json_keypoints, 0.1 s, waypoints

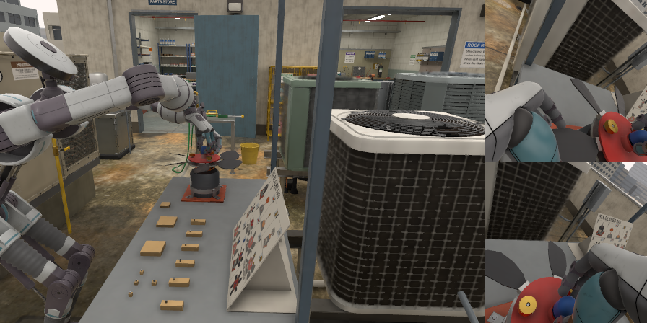R 727 141 233, 0 0 -100, 60 -80 0, 30, tips 21 31 154, 33 82 154, 9 81 154. L 742 299 183, -30 -83 -47, -92 13 36, 46, tips 22 -13 153, 21 -101 155, 8 -56 79. Base. Camera 752 -1294 637, 10 94 -31, 99 -10 2
{"right": {"points": [726.9, 140.7, 353.2, 712.2, 160.8, 233.1, 742.7, 120.6, 233.3], "thumb": [21.2, 30.8, 153.5], "index": [33.4, 81.9, 154.2], "middle": [9.0, 81.4, 153.8]}, "left": {"points": [777.6, 398.5, 239.0, 711.3, 303.0, 194.8, 771.8, 294.4, 171.0], "thumb": [21.9, -12.7, 153.4], "index": [21.4, -101.4, 154.7], "middle": [8.5, -55.9, 79.0]}, "base": [0.0, 0.0, 0.000]}

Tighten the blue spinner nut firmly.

{"right": {"points": [726.2, 138.4, 353.1, 701.0, 148.9, 233.1, 751.9, 128.6, 233.1], "thumb": [20.8, 30.0, 153.5], "index": [33.4, 83.7, 154.2], "middle": [9.0, 84.7, 153.8]}, "left": {"points": [777.9, 398.0, 237.8, 718.5, 301.6, 190.8, 764.9, 295.0, 172.6], "thumb": [21.7, -22.2, 153.0], "index": [22.4, -92.0, 154.3], "middle": [8.5, -55.1, 79.6]}, "base": [-0.1, -0.6, 0.001]}
